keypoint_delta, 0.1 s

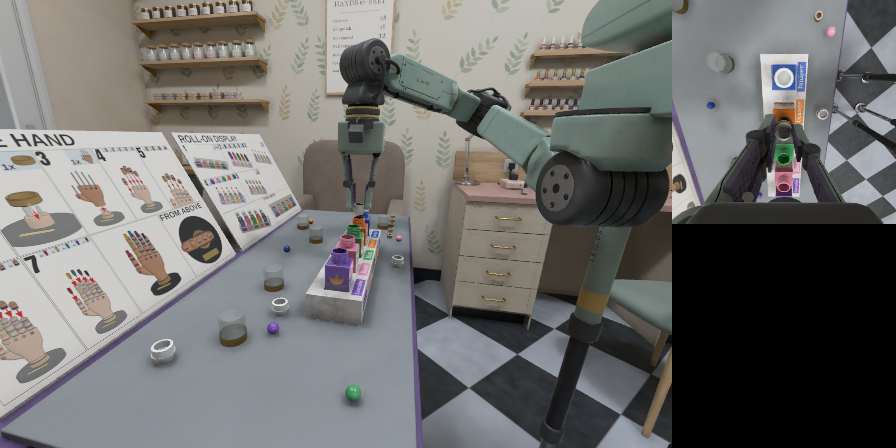R 49 121 590, 0 100 0, 98 0 -22, 20. Base. Camera 263, 0 28 96, 100 -1 0

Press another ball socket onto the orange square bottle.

R501508501519500495480500504 B500500500
